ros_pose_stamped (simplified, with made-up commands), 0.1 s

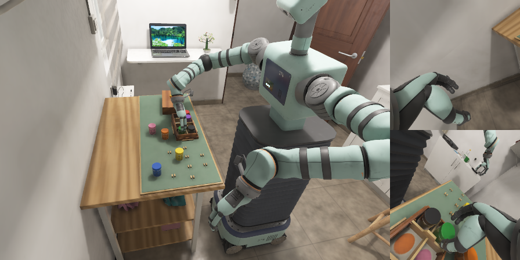R 464 -105 77, -2 1 -100, 0 100 1, 44, tips 13 11 104, 20 68 106, 6 67 105. L 442 438 146, 0 -1 -100, -90 -43 0, 50, tips 12 -8 104, 20 -70 105, 5 -70 105. Base. Camera 617 729 695, -20 -77 -60, -98 21 6
right_pose: {position: {x: 0.4641, y: -0.1048, z: 0.0769}, orientation: {x: -0.001, y: -1.000, z: -0.005, w: 0.012}}
right_gripper: {position: 0.0439}
right_thumb: {thumb_x: 0.0127, thumb_y: 0.0110, thumb_z: 0.1043}
right_index: {index_x: 0.0201, index_y: 0.0675, index_z: 0.1056}
right_middle: {middle_x: 0.0057, middle_y: 0.0675, middle_z: 0.1052}
left_pose: {position: {x: 0.4419, y: 0.4380, z: 0.1460}, orientation: {x: 0.844, y: -0.536, z: 0.003, w: 0.002}}
left_gripper: {position: 0.0503}
left_thumb: {thumb_x: 0.0123, thumb_y: -0.0075, thumb_z: 0.1041}
left_index: {index_x: 0.0204, index_y: -0.0704, index_z: 0.1049}
left_middle: {middle_x: 0.0055, middle_y: -0.0704, middle_z: 0.1051}
base: {forward: 0.0000, left: 0.0000, turn_left: 0.000}

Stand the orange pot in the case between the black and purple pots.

right_pose: {position: {x: 0.4735, y: -0.1050, z: 0.0818}, orientation: {x: -0.054, y: -0.998, z: -0.005, w: 0.012}}
right_gripper: {position: 0.0499}
right_thumb: {thumb_x: 0.0128, thumb_y: 0.0080, thumb_z: 0.1043}
right_index: {index_x: 0.0200, index_y: 0.0708, index_z: 0.1055}
right_middle: {middle_x: 0.0057, middle_y: 0.0702, middle_z: 0.1051}
left_pose: {position: {x: 0.4421, y: 0.4382, z: 0.1458}, orientation: {x: 0.844, y: -0.536, z: 0.002, w: 0.001}}
left_gripper: {position: 0.0508}
left_thumb: {thumb_x: 0.0124, thumb_y: -0.0076, thumb_z: 0.1041}
left_index: {index_x: 0.0203, index_y: -0.0706, index_z: 0.1050}
left_middle: {middle_x: 0.0054, middle_y: -0.0709, middle_z: 0.1052}
